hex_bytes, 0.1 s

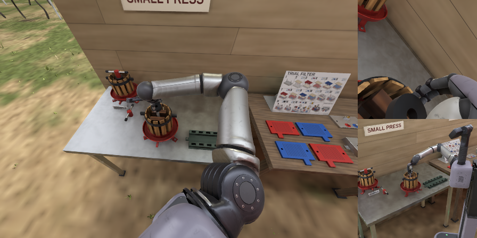R -120 461 444, 1 100 -2, 9 2 100, 47, tips 13 8 105, 20 67 105, 6 68 105, -8 35 47. Base. Head -40 52. Camera 713, 0 79 61, 100 0 0

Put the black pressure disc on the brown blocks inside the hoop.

7FF8058068008008009A780080080080080080080381180C80080C801800800800800800
